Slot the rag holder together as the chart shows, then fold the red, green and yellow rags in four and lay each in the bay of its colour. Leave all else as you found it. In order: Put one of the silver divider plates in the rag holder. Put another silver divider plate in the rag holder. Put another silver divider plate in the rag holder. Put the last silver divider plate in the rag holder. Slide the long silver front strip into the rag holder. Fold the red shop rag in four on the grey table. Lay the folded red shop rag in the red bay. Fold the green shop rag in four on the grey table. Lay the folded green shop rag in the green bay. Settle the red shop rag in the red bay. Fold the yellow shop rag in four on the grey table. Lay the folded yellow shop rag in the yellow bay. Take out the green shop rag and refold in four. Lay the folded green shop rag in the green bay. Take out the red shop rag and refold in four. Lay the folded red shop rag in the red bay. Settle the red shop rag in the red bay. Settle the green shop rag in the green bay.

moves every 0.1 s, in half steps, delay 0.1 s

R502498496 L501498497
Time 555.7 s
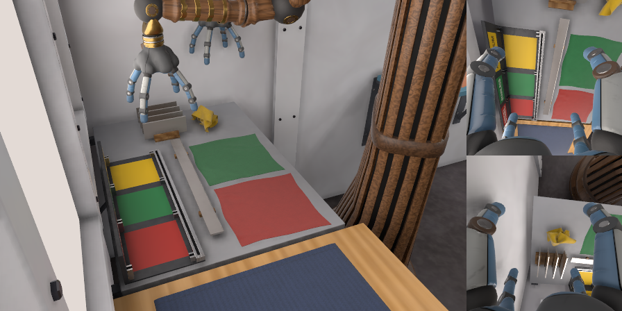C533 R483630653500600500469500405195t500390679i609500679m500609679r391500679e583565683 L444630534500600500531500595195t500610679i610500679m500390679r390500679e544566565

B500500503
B499500511
R501498497 L502500496 B498499522
B497499533
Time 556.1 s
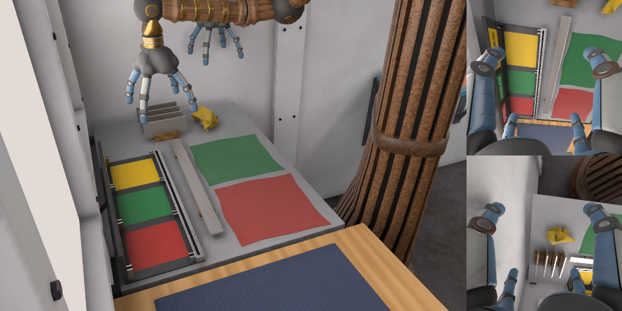C533 R480630649500600500472500404195t500390679i609500679m500609679r391500679e579565681 L445630528500600499528501596195t500610679i610500679m500390679r390500679e543566563

B496499543
B495499552
B495498560
B494498567
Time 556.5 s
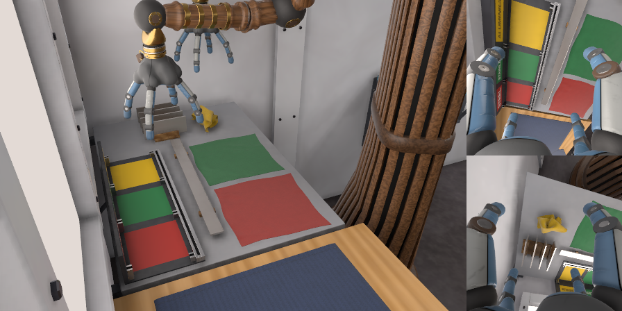C533 R468630627500600500487500401195t500390679i609500679m500609679r391500679e560565674 L452630502500600500513500599195t500610679i610500679m500390679r390500679e543566552

B493498572
B493497576
B493497578
B493498578
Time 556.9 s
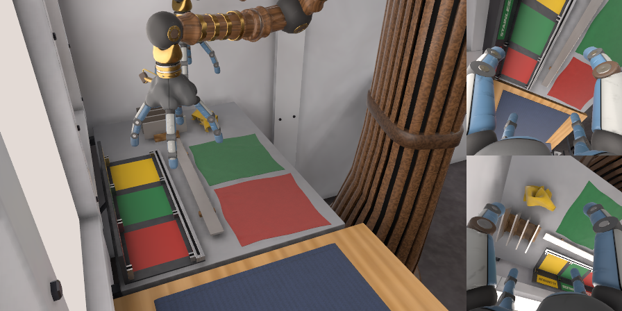C533 R456630592500600500510500400195t500390679i609500679m500609679r391500679e535565659 L469630467500600500490500599195t500610679i610500679m500390679r390500679e546566536

B493498576
B494497573
B494498569
B495498563
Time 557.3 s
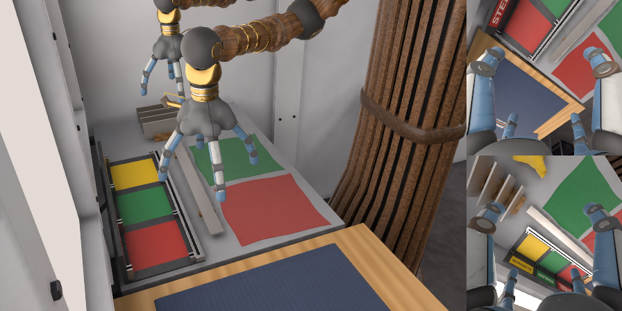C533 R452630556500600500532500405195t500390679i609500679m500609679r391500679e514565639 L492630437500600500468500595195t500610679i610500679m500390679r390500679e553566522

B495498555
L503498501 B496499546
B497499537
B498499526
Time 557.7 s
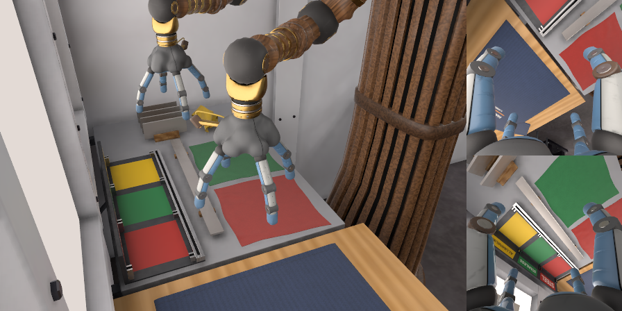C533 R454630532500600500545500411195t500390679i609500679m500609679r391500679e504565624 L511630421500600500455500589195t500610679i610500679m500390679r390500679e559566514

B498500515
hold
hold
hold
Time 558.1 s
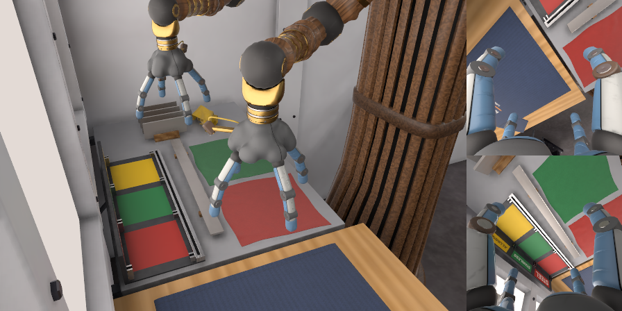C533 R455630528500600500548500412195t500390679i609500679m500609679r391500679e502565621 L515630418500600500452500588195t500610679i610500679m500390679r390500679e560566512

hold
hold
hold
Le513514487
Le531534474
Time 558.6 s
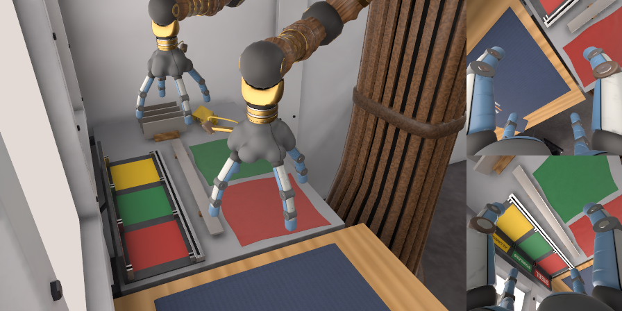C533 R455630528500600500548500412195t500390679i609500679m500609679r391500679e502565621 L515630418500600500452500588195t500610679i610500679m500390679r390500679e561568511

Le538542467
Le538542464
Le537538462
Le536534461
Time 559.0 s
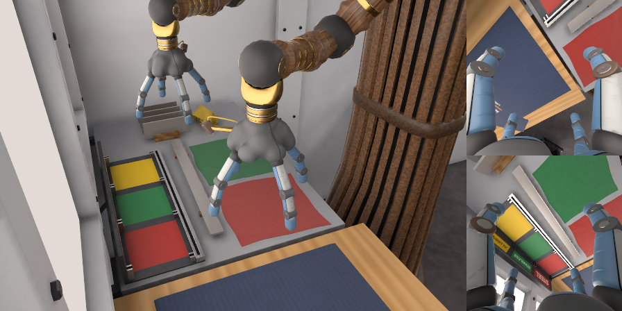C533 R455630528500600500548500412195t500390679i609500679m500609679r391500679e502565621 L515630418501600499452501588195t500610679i610500679m500390679r390500679e571577505

Le533530460
Le533526460
Le531522460
Le527520462
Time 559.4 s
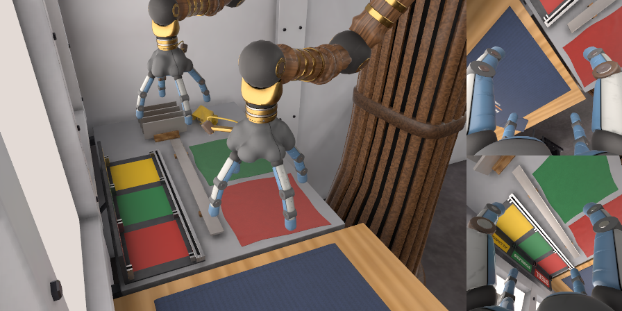C533 R455630528500600500548500412195t500390679i609500679m500609679r391500679e502565621 L515630418501600499452501588195t500610679i610500679m500390679r390500679e579584497

Le526518463
Le524516464
Le522512465
Le521510466
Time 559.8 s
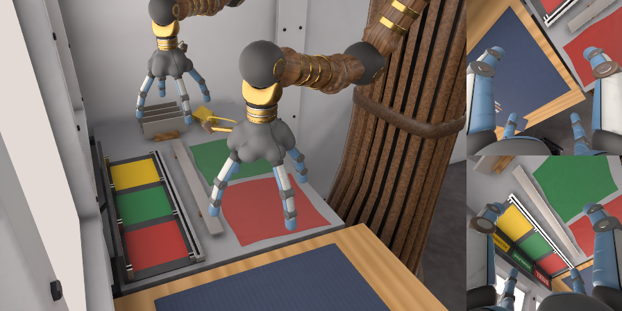C533 R455630528500600500548500412195t500390679i609500679m500609679r391500679e502565621 L515630418501600499452501588195t500610679i610500679m500390679r390500679e586588489

Le519510468
Le517508469
Le514506471
Le510504476
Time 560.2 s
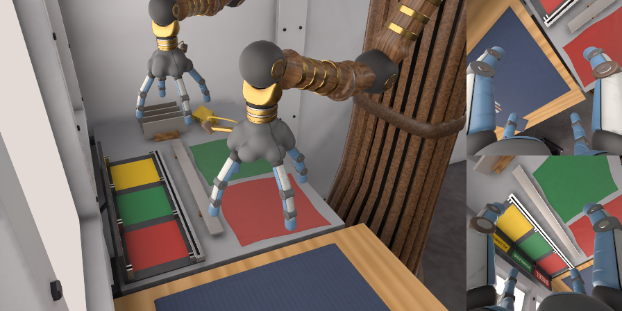C533 R455630528500600500548500412195t500390679i609500679m500609679r391500679e502565621 L515630418501600500452501588195t500610679i610500679m500390679r390500679e591590483

hold
hold
hold
hold
Re516522482
